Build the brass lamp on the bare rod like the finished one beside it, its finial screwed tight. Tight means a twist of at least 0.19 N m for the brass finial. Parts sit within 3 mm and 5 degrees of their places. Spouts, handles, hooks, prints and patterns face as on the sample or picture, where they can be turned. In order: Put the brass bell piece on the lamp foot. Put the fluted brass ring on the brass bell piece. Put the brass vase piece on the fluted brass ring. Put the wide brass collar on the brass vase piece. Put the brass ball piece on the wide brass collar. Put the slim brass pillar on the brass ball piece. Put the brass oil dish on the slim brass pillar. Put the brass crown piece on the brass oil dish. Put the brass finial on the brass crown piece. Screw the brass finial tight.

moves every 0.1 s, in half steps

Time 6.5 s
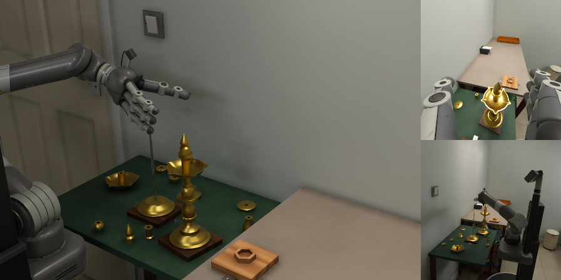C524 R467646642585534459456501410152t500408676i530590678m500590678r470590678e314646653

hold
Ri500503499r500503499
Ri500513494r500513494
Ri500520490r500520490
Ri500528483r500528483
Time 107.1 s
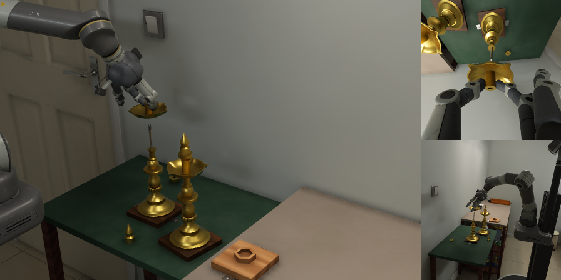C524 R451655672538586533435500576016t500478675i530601674m500518677r470597676e327581642

hold
R500504497502492501500
R500512497503486502500
R501520496503484502500
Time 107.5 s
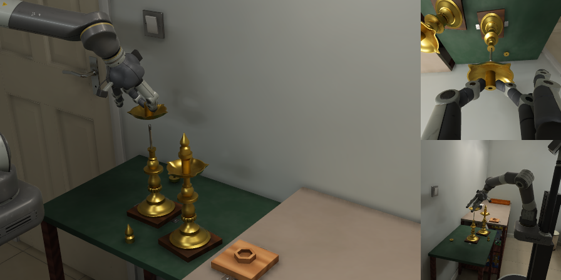C524 R451656672536586536431499572016t500478675i530601674m500518677r470597676e329578641

R501524496503484502500
R501522498
R501520498
R498528499
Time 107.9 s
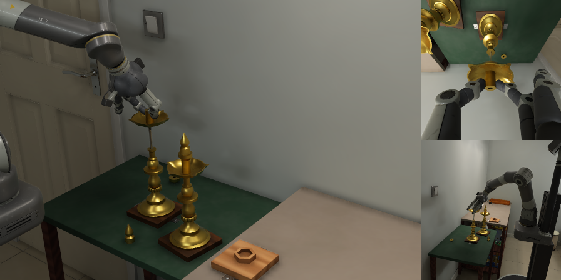C524 R451662672532586540426497567016t500478675i530601674m500518677r470597676e334576640

R498538499e508508516
R500554500e515512521
R500564500
R500554500
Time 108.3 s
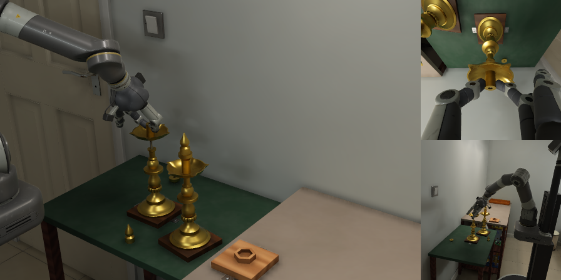C524 R451674672532586540426497567016t500478675i530601674m500518677r470597676e337578644

R498538499
R500522500
R500510500
hold
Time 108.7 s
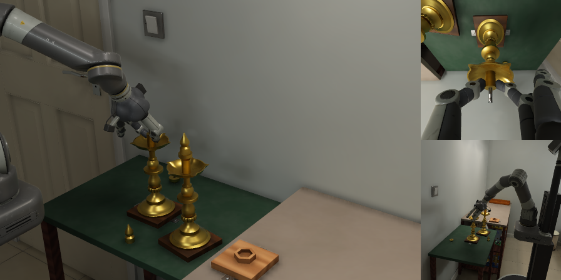C524 R451680672532586540426497567016t500478675i530601674m500518677r470597676e339579645

hold
hold
R500500500t500515494i500505497m500475489
Rt500505498i500502499m500491497
R500498500t500499500i500501500m500501500
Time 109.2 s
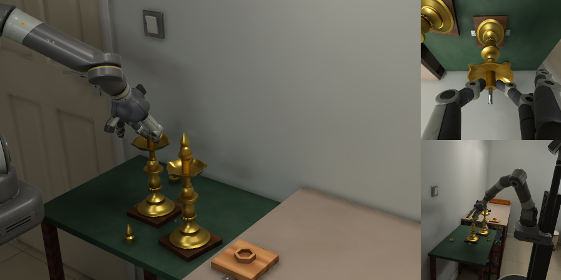C524 R451680672532586540426497567017t500478675i530602674m500518678r470597676e339579646

Rt500498500i500499500m500502500
Rt500497500m500503500
Rt500496500m500503499
Rt500487501i500512493m500513500r500513492
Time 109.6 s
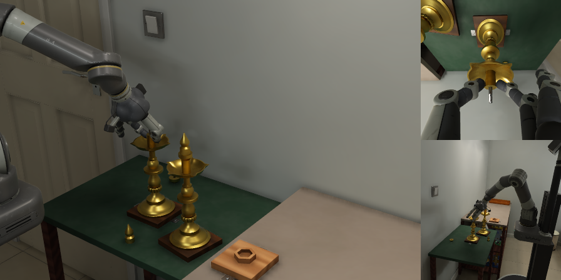C524 R451680672532586540426497567024t500475675i530601674m500522678r470597676e339579645

Rt500489501i500516489m500513500r500517490
Ri500513491r500516490
Rr500516489
Ri500513490r500512491
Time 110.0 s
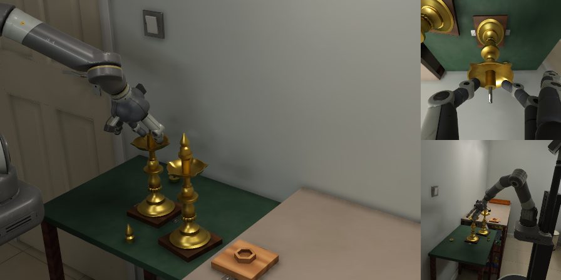C524 R451680672532586540426497567046t500465676i530613666m500534678r470616664e339579645

Ri500511491
Rt500499500r500504497
Ri500504496
hold
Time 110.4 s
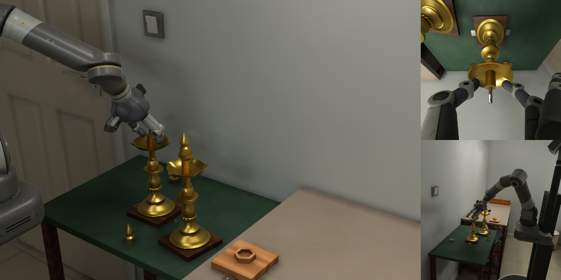C524 R451680672532586540426497567047t500464676i530623658m500534678r470623658e339579645

hold
R500494500t500498500i500504496m500502500
R503488502
R514484518500502500500t500498500i500505496
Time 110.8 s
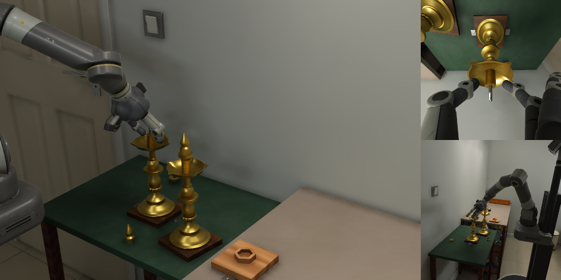C524 R451679672532586540426497567050t500463676i530621660m500536678r470624657e339578645

R527482537
R539484558500504500500
R547488574500506500500i500501499e530526537
R545498585500506500500e533536544
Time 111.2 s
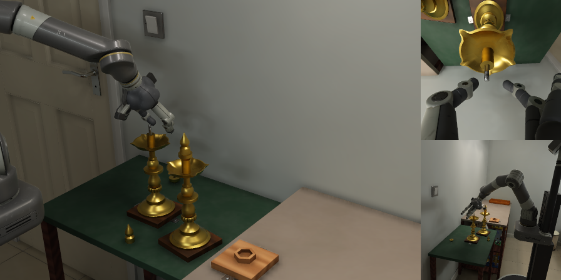C524 R459675684533586538428497569051t500462676i530625657m500536678r470624657e344582650

R537510589502506501500e528538543
R524524589502508501500
R508540585500508500500
R489560573501508498500
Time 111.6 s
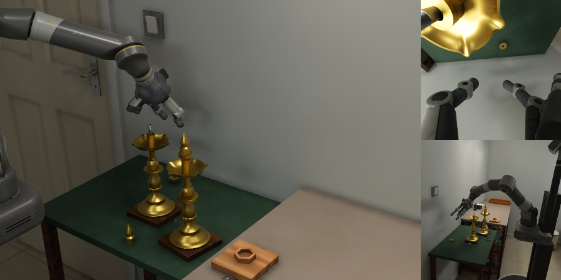C524 R465681704534587536432496574051t500462676i530625657m500536678r470624657e349591660

R476574560503510500500
R470582545503512500500
R470588535502512501500e476556530
R476592527502514501500
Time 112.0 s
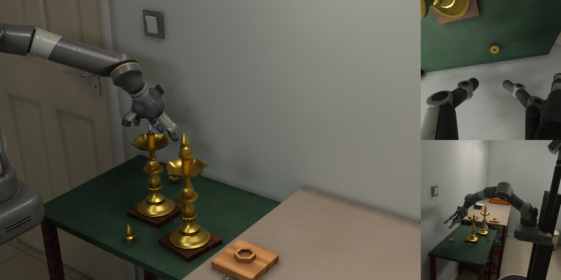C524 R459698714537587533439495579051t500462676i530625657m500536678r470624657e345603667

R485594524502516501500
R497594520502514501500
R506592519502512501500e512564528
R511582515500508500500
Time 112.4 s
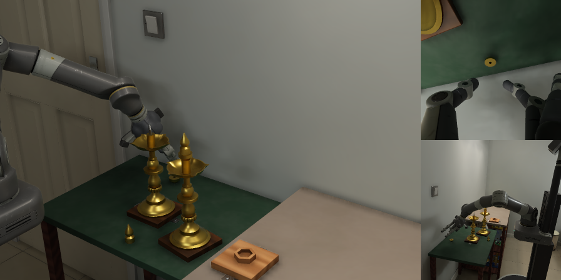C524 R458719719539587530449494586051t500462676i530625657m500536678r470624657e346617673

R512566514500506500500
R509544509
R505526504
R504512501
